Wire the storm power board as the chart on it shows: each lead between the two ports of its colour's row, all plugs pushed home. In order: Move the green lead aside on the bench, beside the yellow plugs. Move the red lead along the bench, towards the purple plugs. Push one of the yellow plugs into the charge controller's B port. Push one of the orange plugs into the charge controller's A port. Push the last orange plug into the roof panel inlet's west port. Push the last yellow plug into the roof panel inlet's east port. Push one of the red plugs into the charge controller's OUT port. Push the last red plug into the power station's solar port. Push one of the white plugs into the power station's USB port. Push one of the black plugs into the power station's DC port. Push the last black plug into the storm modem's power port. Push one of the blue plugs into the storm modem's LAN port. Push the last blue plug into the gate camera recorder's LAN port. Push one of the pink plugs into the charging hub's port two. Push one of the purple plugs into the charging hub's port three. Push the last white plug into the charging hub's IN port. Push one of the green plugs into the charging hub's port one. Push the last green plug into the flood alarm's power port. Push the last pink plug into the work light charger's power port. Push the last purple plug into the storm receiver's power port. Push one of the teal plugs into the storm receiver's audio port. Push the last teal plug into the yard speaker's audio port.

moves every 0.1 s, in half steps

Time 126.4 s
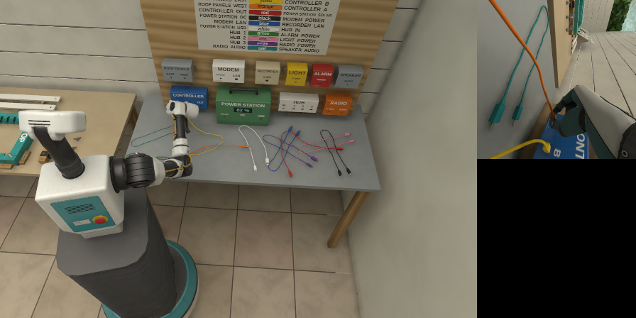C553 R416815572502564577400500502000t514536624i516558627m507545563r490543556l478542551e435789458

hold
hold
R500496502
hold
hold
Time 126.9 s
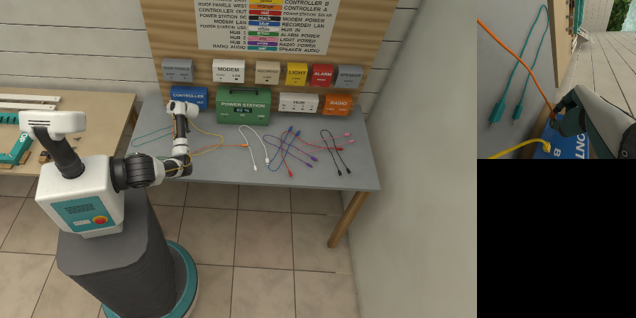C553 R416815572502564577400500502000t514536624i516558627m507545564r490543557l478542551e435788458

R500496498
hold
hold
Rt503510497l500500501
R498496502498502500500
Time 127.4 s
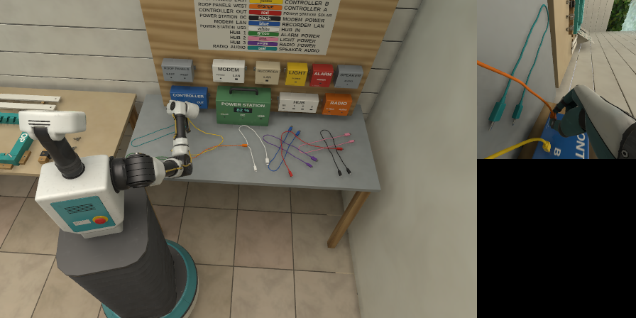C553 R416815573502564577400500502000t514536624i516558627m507545564r490543557l478542551e435788458

R496496510494506500500
R495496516492510500500
R494496514
R496496508
R498496506
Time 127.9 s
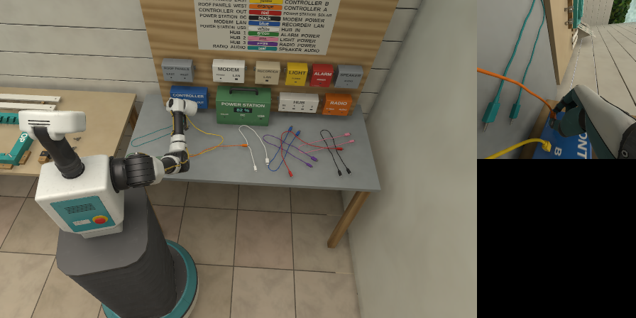C553 R416815576505567574400500507000t515536625i516558627m507545564r490543557l478542552e432786462

R500494506
R500494508498498500500
R500496508498496500500
R502494508500496498500t502511497l501500500
R502494508500496498500t501513496i501488496r500500499
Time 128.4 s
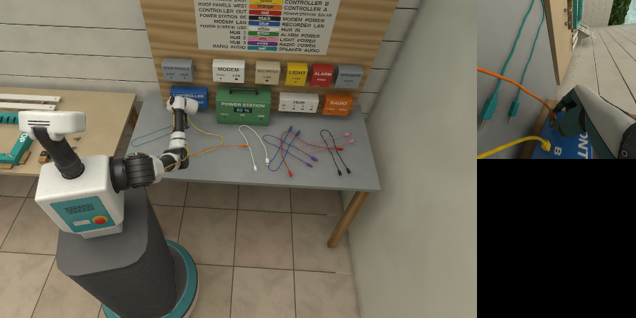C553 R416815578504568573400500505000t515536625i516558627m507545564r490543557l478542552e431784465

Rt502514495i502486495m500500499l501500499
Rt501516494i502484494
Rt502517494i503482494
Rt502519493i503481493
Rt502520492i503479492
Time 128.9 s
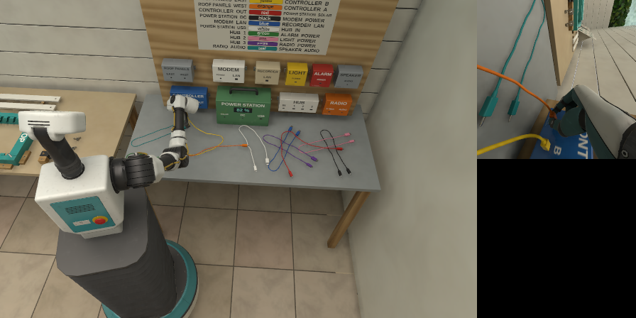C553 R416815578503569573400500504000t516537624i517558627m507545563r490543556l478542551e431783466

R500494506t503529486i504470485
R500492508502498500500t504532484i505467483
R502492512
R502492514500498500500i506467483
R503494518
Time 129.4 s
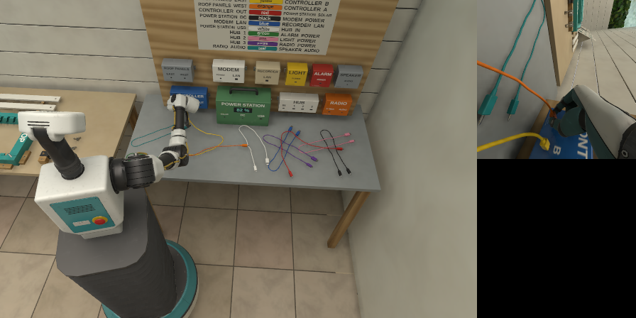C553 R416815579502569573400500502000t516538624i516558626m507545563r490543556l478542551e431781467

R503494522502498500500
hold
Rt502530485i506466482
hold
hold
R498500502500500500500
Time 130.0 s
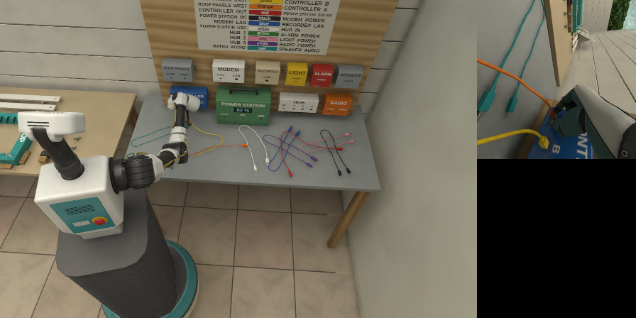C553 R416815580500569572400500501000t517538624i517558626m507545563r490543556l478542551e431779469

hold
hold
hold
hold
R498498500500500500500
hold
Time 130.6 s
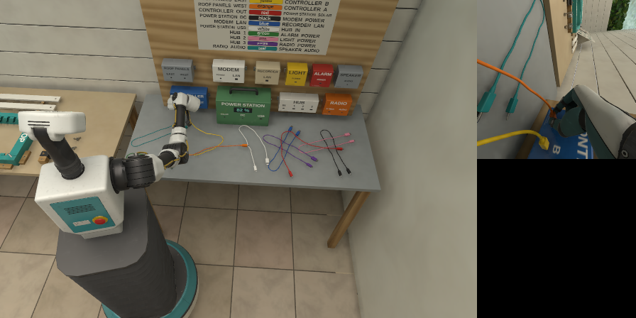C553 R416815580500569572400500500000t516538624i516558626m507545563r490543556l478542551e431780469

R498498500t504531485
hold
R498496498
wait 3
Rt503523491i504475489
Rt501507498i501492498
Rt500499500i500501500
Rt500497500i500503500
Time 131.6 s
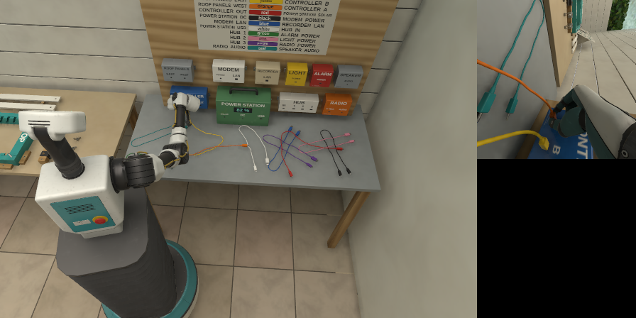C553 R416815579500569572400500500000t516536624i516559627m507545563r490543556l478542551e431780468

Rt500495499i500506499m500500501
Rt500490500i499509499m500498504r500500503l500499501
Rt500492500i499507499m500499507r500498506l501498505
Rt500496500i499502499m500500505r500499504l500498504
R500494494m500500503r500498506l500499503
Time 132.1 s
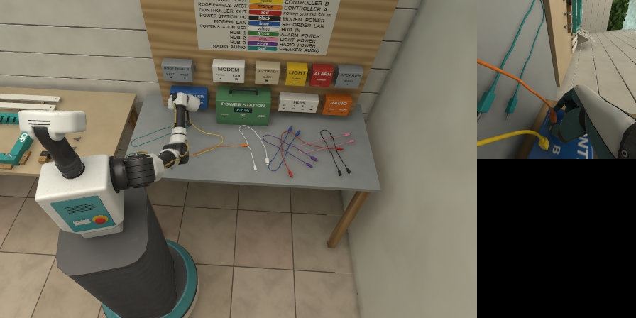C553 R416815580500569572400499500013t515527624i515568625m507543569r490542561l479540555e431780468

R500486488502502498500i500498500m500500502l501498503
R501476476m500500502r500498504l501499503
R500462452502502498500m500500502r500500502
R506454430500506500500m500500502
R527452413494518500500m500500502l500500501
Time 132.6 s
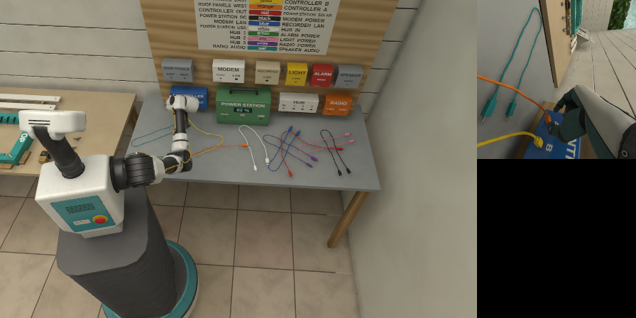C553 R417809571502569573400501503012t516527624i515566625m507543571r490540566l479538558e436787460

R557454412490532502500m499500502
R587464421486546502500m499500502
R606476432484556505500l500501501
R614486438482560505500m500501501
R616490440484562503500
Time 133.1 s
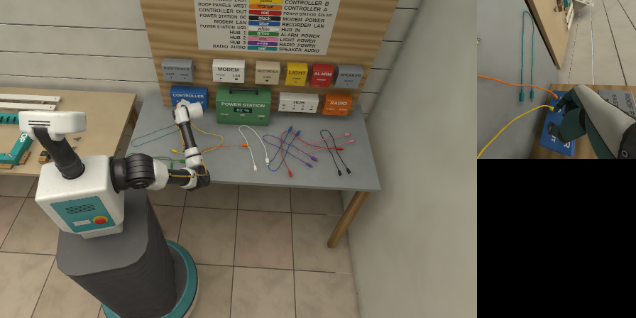C553 R439802552526577558409501541012t516527624i515566625m506543574r490541566l479539559e457789442

R616492444486564502500
R616492450490564502500
R619490458492564504500
R621492466496566504500
R625498472498566506500
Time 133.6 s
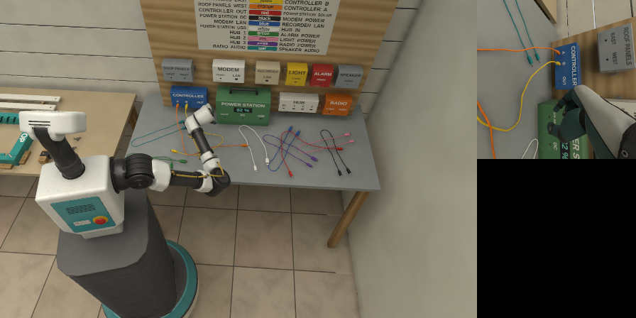C553 R470801539548582530443503582012t516527624i515566625m506544574r490541566l479539559e478775430

R625508474502566506500
R625524472504562506500
R617540468504558508500
R603556466504550508500
R579564471506538508500
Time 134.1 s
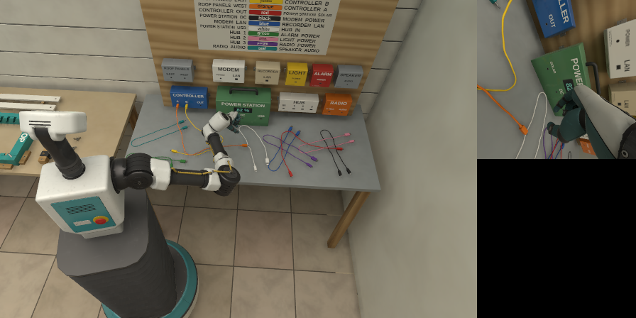C553 R501809531552585506491499600012t516527624i515566625m506544574r490541566l479539559e486765425

R549568478504524504500
R524560485502514502500
R506536494
hold
hold
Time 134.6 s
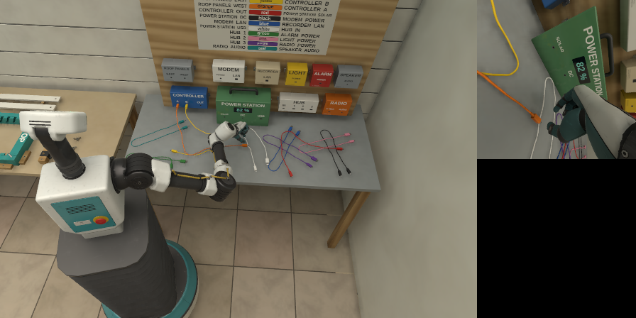C553 R508821528550586501503497600012t516527624i515566625m506544574r490541566l479539559e482772423

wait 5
R498496500
hold
hold
R498498498500500498500
R496504496500500492500
R496512494499500484500
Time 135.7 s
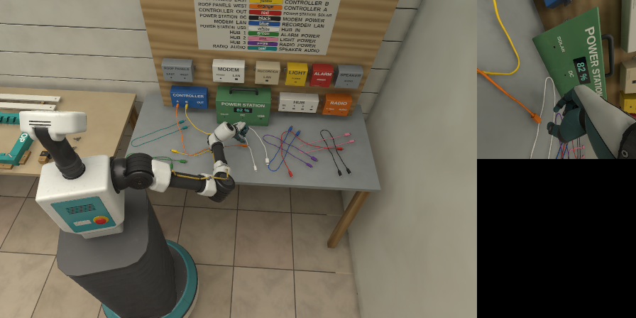C553 R508822528553585501503497600012t516527624i515566625m506544574r490541566l479539559e481774423

R496518494499500480500
R496518494497500478500
R496518496497500478500
R496520498499500478500
R496522498501500480500
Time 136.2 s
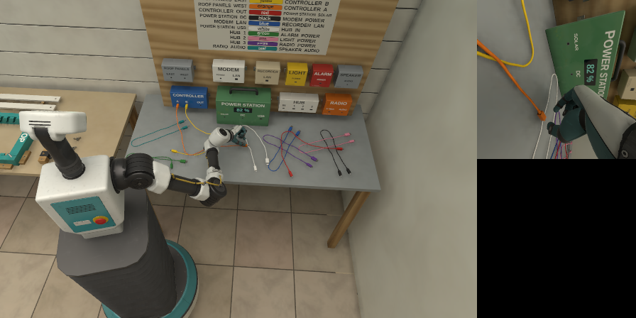C553 R508826527566575500503498600012t516527624i515566625m506544574r490541566l479539559e472784423

R496524498499500478500
R496526500499500478500
R494530500499500480500
R496526498500500486500
R496518498
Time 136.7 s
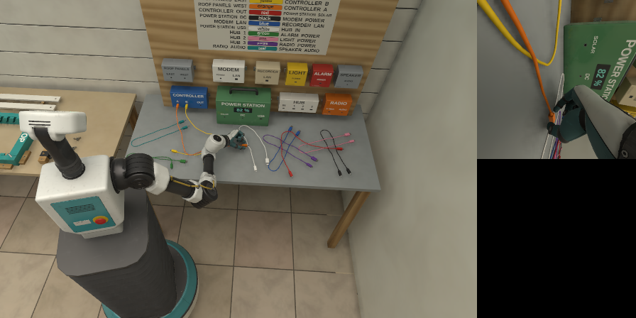C553 R508833527578563499502498600012t515527624i515566625m506544574r490541566l479539559e463791425

R498508498
Rt501500501
Rt501502500i500497499
Rt502507499i501492498m500500498r500500498l500500498
Rt503513496i502486496m500500497r500500497l501500497
Rt503516495i502484495m500500497
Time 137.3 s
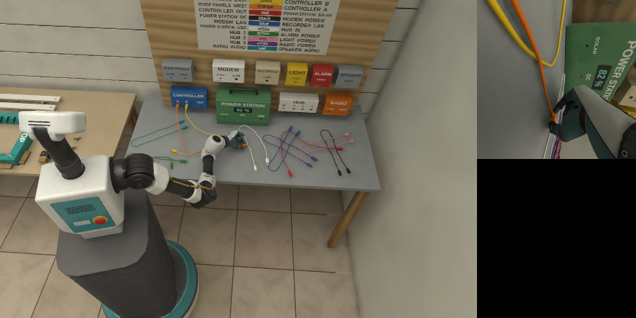C553 R507834527578562500502498600008t514530624i515563624m506544573r490541565l478539558e462792425

Ri502488496m500500497r500500497l501501497
R500500498m500500497r500500497
Rt502509498i502489497m500500497l500500498
Rm500500497r500500497l500500498
Rt502510497i502488496m500500497l500500498
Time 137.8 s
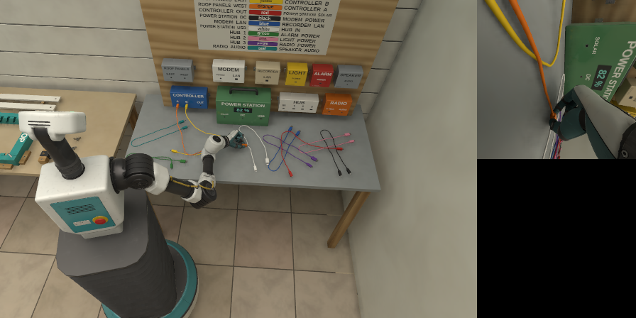C553 R507834527578562500502497600000t515535623i516558624m506544567r490540560l479540554e462792425

R500500498500502502500t501512497i502488496m500500497r500501497l500501498
R500494498
R500484498m500500497r500501498l500501498
R504476498t502513496i502486495m500501498r500501498
R508470498t501508497i501491497m500501498l500501499
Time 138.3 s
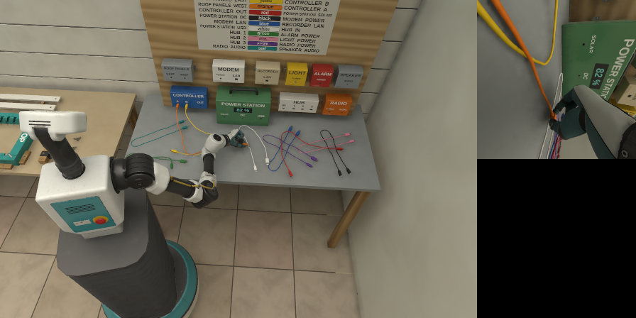C553 R508831527578563499503497600000t514535623i516557624m506545563r490542556l478541551e464791425

R516466497t501504499i500496499r499501499
R520462497
R514472500m500500501
Ri501495499r500501500
hold
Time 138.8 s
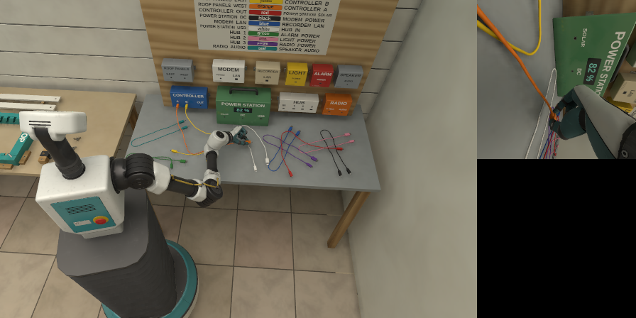C553 R511826527578563499503497600001t515535624i516558625m506545563r490543556l478542551e468787424

hold
Rt501506499i501494498
R490482502500496500500
R478454507500492498500
R458428515498482498500
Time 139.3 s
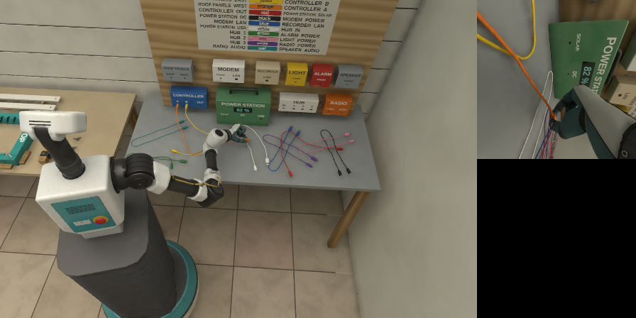C553 R509821528578562502499497600001t515535624i516558625m506545563r490543556l478542551e470786424

R435414522494472500500
R413410527492464500500
R399410529492456500500t501508497i501492497
R393414530492452500500t501510497i501490497
R389416530490446502500t501512496i501489496m500500499
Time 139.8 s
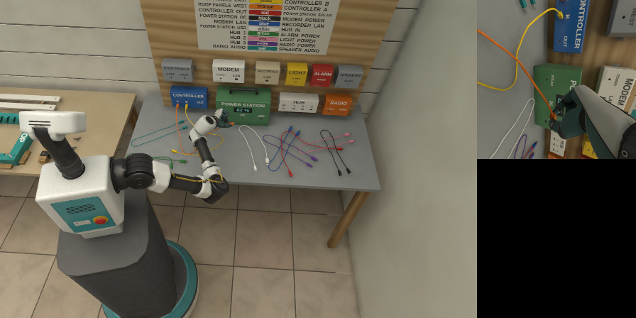C553 R489802535574563522469503595001t515535624i516557625m506545563r490543556l478542551e475781425

R387422532490444502500t502513496i502487496
R387428534492440502500t502514495i503485494
R387432538494438504500t502515495
R391434542496436506500
R397440544498436506500
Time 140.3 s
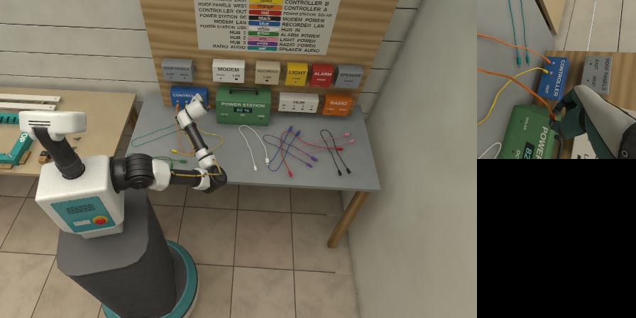C553 R460785545554567552426508567000t514535624i517557625m507545563r490543556l478542551e473779435

R401444543500434506500
R405448541502434506500
R409450541504434506500
R422456549506442508500
R440462564506452508500
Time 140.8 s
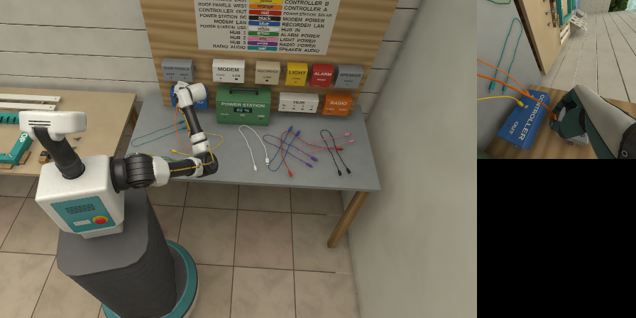C553 R434772559512566574401502514000t514535624i517557625m507545563r490543556l478542551e463777452

R460474571504468506500
R476484569504482502500
R488492548502492500500
hold
R500494500t503513496i501488496
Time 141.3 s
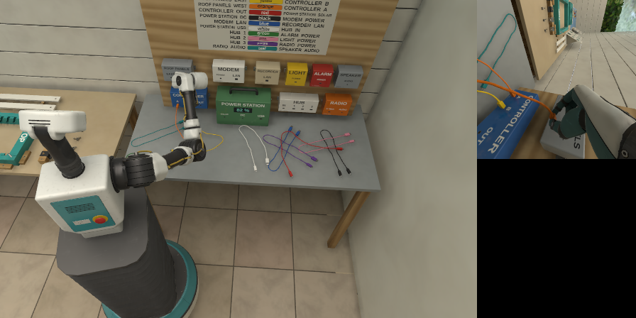C553 R430769571502565576400501501000t514535624i517557625m507545563r490543556l478542551e450772467

Rt503508498i500493498
Rt503506498i500495498
Rt502506498
Rm500500501
hold
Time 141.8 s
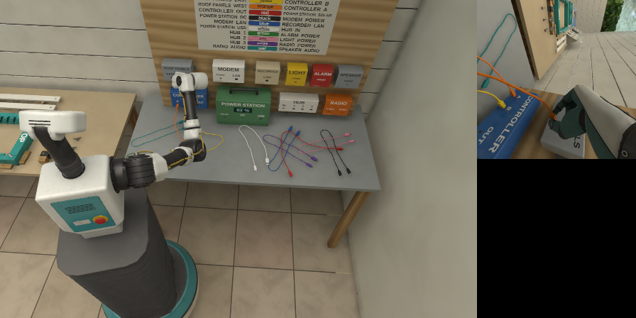C553 R430769571502565576400501502001t516535624i516558625m507545563r490543556l478542551e450772467

hold
hold
hold
R498496496
hold
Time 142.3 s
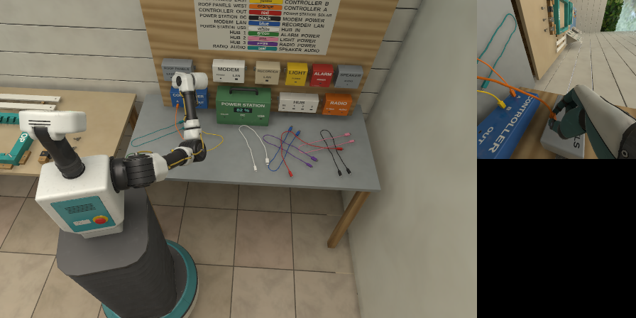C553 R430769571502565576400501502001t516535624i516558625m507545563r490543556l478542551e450772467

R498496496
Rt500506498
hold
hold
hold
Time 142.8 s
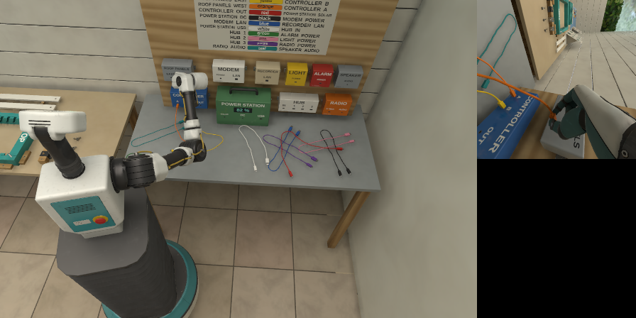C553 R430769571502565576400501502001t515535624i516558625m507545563r490543556l478542551e450773467

hold
hold
hold
hold
R498494510494504502500
R499492522490508502500
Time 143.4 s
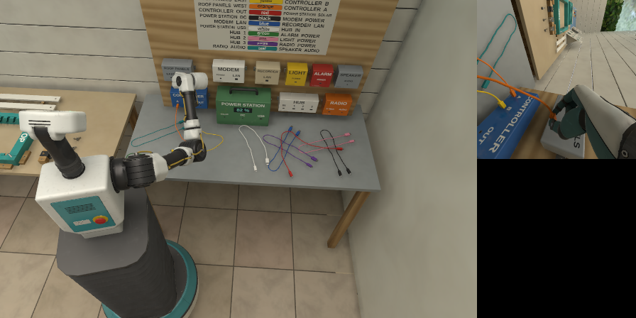C553 R430769572502566575400500503001t515535624i516558625m507545563r490543556l478542551e450772467

R497492522492508502500
R498496512t500506499i501493498
R500496506
R500494504
R500494506500498500500
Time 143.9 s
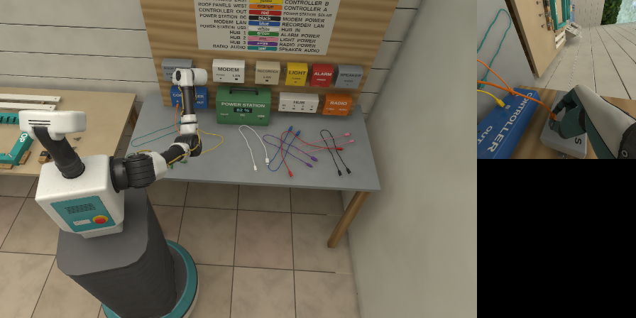C553 R430769576504568573400499506001t514535624i516557625m507545563r490543556l478542551e445769471

R500496508500496500500
R500496508500494500500
R498496508t500508497i501492497
R500496506500498498500t500510497i501491497
Rt500512496i502489496
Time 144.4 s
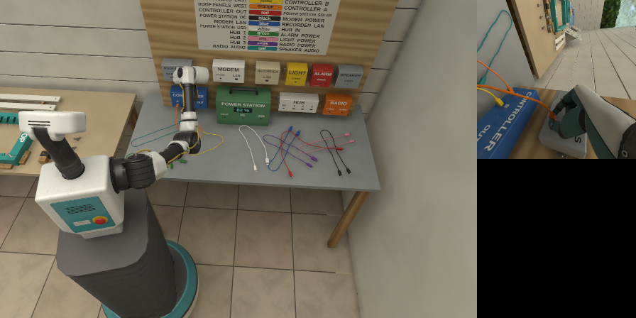C553 R431769577501569573400499503001t515535624i516557625m507545563r490543556l478542551e444767474

Rt500514496i502488496m500500499
R498498502500500500500t500515495i502486495
Rt500516494
Ri502485494
hold
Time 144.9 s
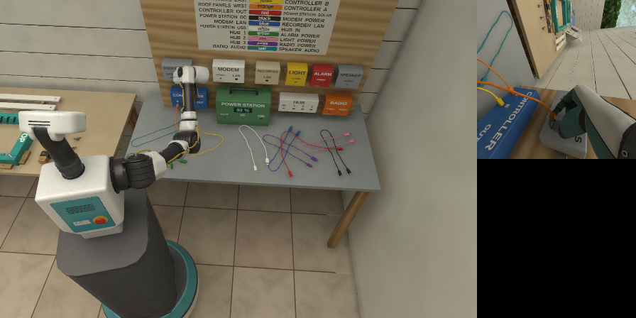C553 R431769577502569572400500503000t515536624i516557625m507545562r490543556l478542551e444767474

hold
R496496504500498500500t501523490i504477489m500500501
R496498508t502529487i505472486
R498498512500498500500i505472485
R498498514t502529487i504471485
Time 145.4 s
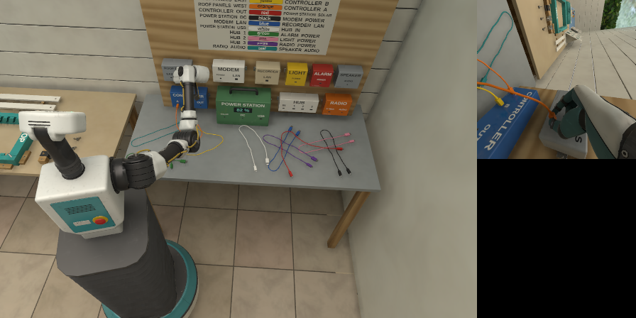C553 R431769578501570572400499501000t516536623i518556625m507545563r490543556l478542551e444765475

R497496518502498500500m500500499
R499498520
R499500518
hold
Rt503529486i505472485
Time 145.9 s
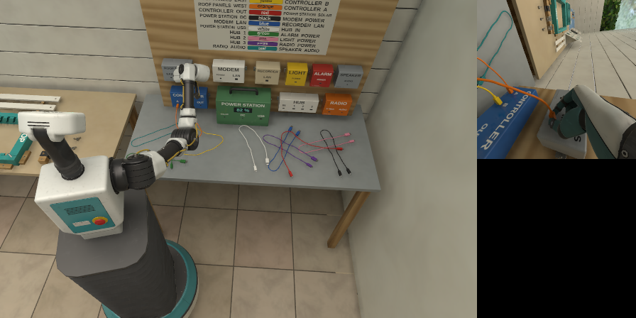C553 R431768579500569572400499500000t516536623i517556625m507545562r490543556l478542551e442764476

hold
hold
R498500502500500500500
hold
hold
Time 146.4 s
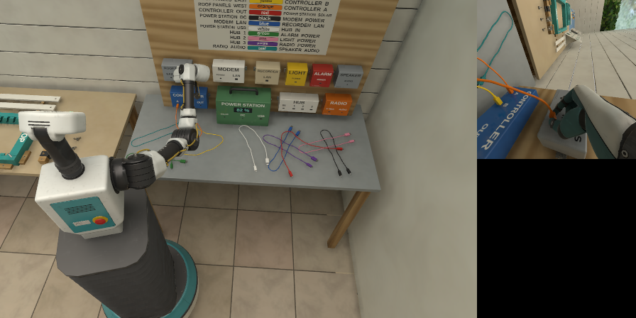C553 R431769579500570572400499500000t516536623i516557625m507545562r490543556l478542551e443764476

hold
R498498500
hold
R498498500
hold
hold
R498496498
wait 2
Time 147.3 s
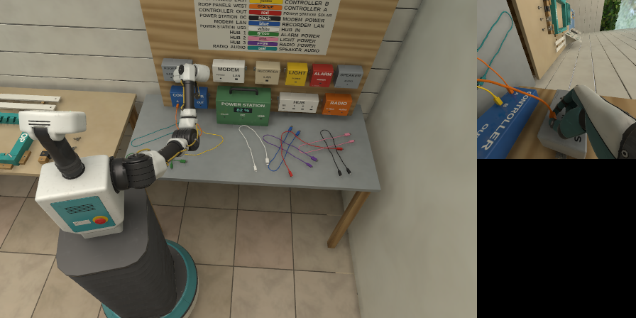C553 R431768579500570572400499500000t516536623i516557625m507545562r490543556l478542551e443764476

hold
Rt501518493i503482492
Rt500503499i500497499
Rt500498500i500502500
Rt500496500i500503500
Rt500494500i500506500m500500502r500499501l500499501
Rt500493500i499507500r500500503
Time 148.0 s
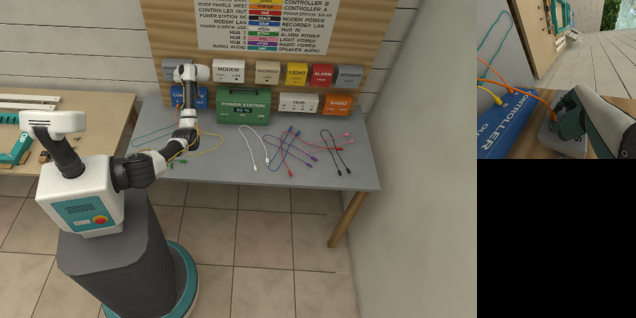C553 R431769579500570572400499500007t516531624i516562625m507545563r490542557l478541551e443764476

Rt500495500i499505500m500500505r500499504l501498505
Rt499498501m500499508r500497504l501499503
R498492490r500498506l501499506
R499482478m499500504
R499468458502500498500m499500502l500499504
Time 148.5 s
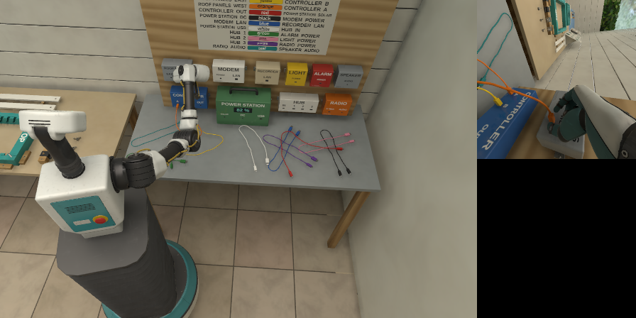C553 R431767577500569572400499500012t515528625i515566625m506544571r490540564l479539558e444765475

R495452426500498498500m500500502r500500502l500500502
R489448398498492498500m500500502
R480456379492482494500m500500502
R472472369486472490500
R467486365482464487500
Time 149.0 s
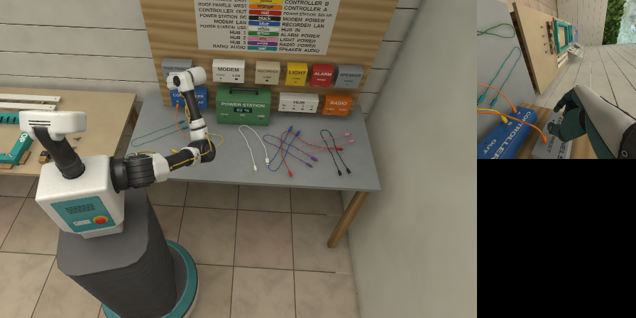C553 R427758550495573568401505487012t515528625i515566625m506543574r490540566l479539560e460768463

R466504369479460485500
R466526373475458483500
R470554387475456485500
R477586411476454491500
R484610441480454497500
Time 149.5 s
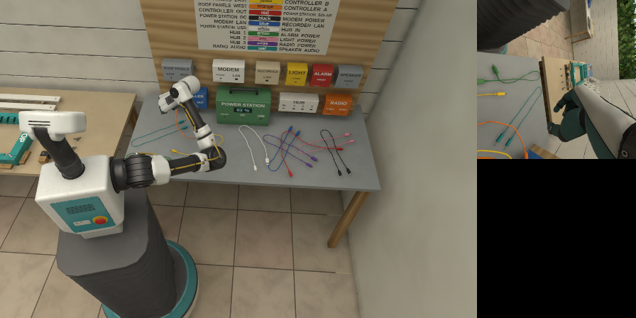C553 R419771522483585549413511451012t515528625i515566625m506543574r490540566l479539560e472767452

R491628468482454503500
R496632486486458506500
R500634494490462508500
R502630494494466508500
R504622492496472508500
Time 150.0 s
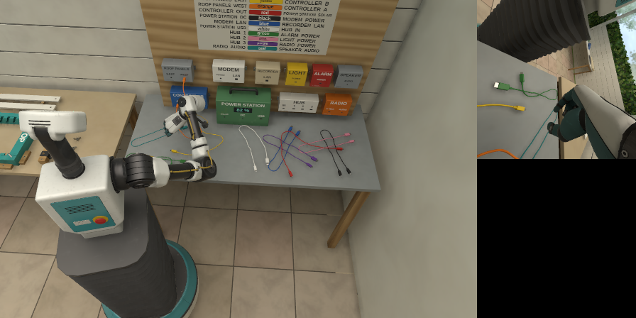C553 R418802519465587534433501426012t515528625i515566625m506543574r490540566l479539560e461781449

R502604492496480506500
R500586492498488502500
R498560494500492500500
R498530496
hold
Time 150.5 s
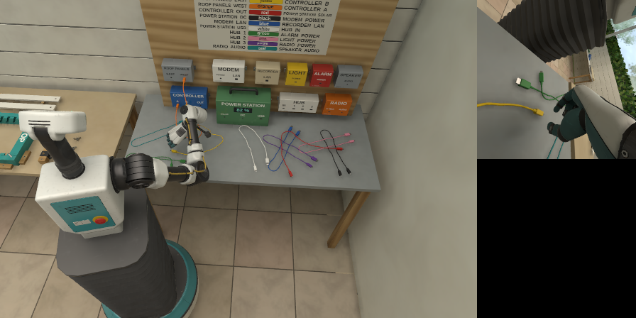C553 R418822517458586528442498419012t515528625i515566625m506543574r490540566l479539560e453787448

R500496498
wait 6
R498496500
hold
hold
hold
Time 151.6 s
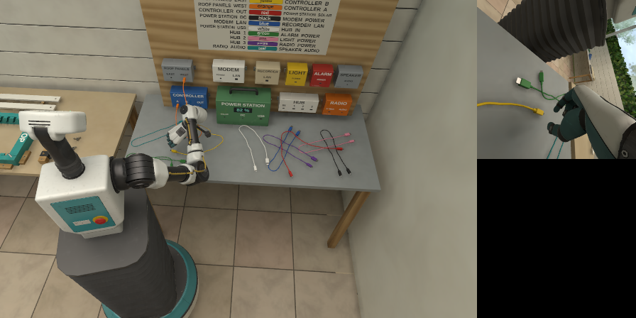C553 R419821518458587528441498419012t515528625i515566625m506543574r490540566l479539560e453787448

R498504492504504506500t500498500i500502500
R498510488508506514500
R497516482513508518500
R497514484515506518500
R498518488513504516500
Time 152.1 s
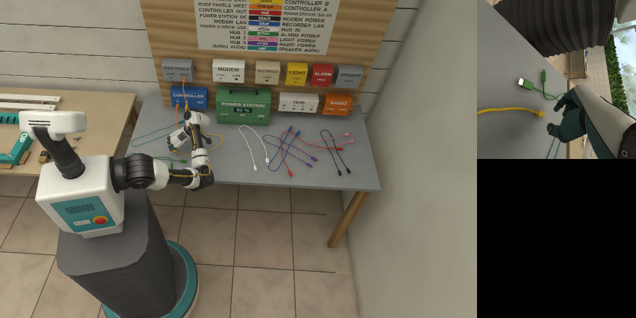C553 R418824515452580536438498422015t515526625i515568625m506544574r490540566l479539560e460787441

R500520494513502516500
R500522496513502518500
R502522496515500518500
R502526496515500516500
R502530496513500516500
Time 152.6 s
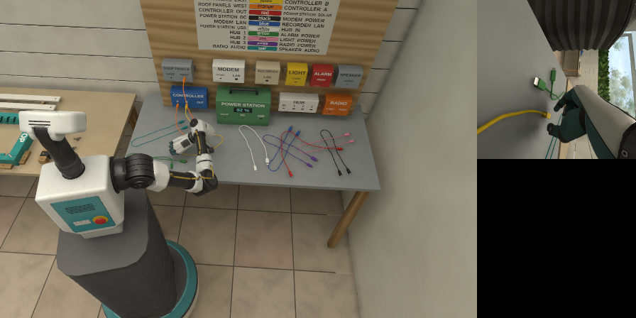C553 R418830515441567545437498422015t515526625i515568625m506544574r490540566l479539560e463787436

R500526498508500510500
R498518498
R496508498
Rt502500500
hold
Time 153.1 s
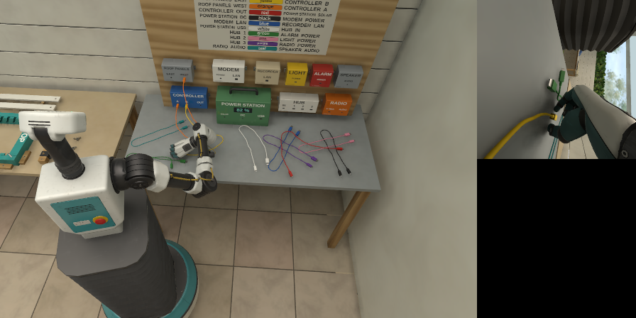C553 R418834515438563548437498422015t513525624i515567625m506544574r490540566l479539560e462788435

Rt502506500i500497501
hold
Rt502506500i500496500
R498504500t502506500i501493500
Rt502506500
